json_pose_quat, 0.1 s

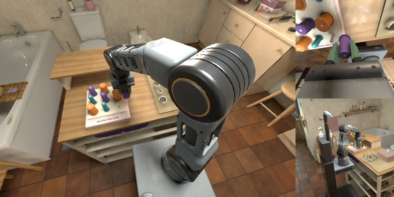R 396 182 160, 0 0 -100, 4 -100 0, 29. Base. Camera 10 152 620, 56 -12 -82, -20 -98 0
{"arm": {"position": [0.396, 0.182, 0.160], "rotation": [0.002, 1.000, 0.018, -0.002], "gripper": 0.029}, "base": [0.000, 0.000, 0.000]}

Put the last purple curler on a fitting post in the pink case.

{"arm": {"position": [0.386, 0.223, 0.159], "rotation": [-0.001, 1.000, 0.018, -0.003], "gripper": 0.000}}
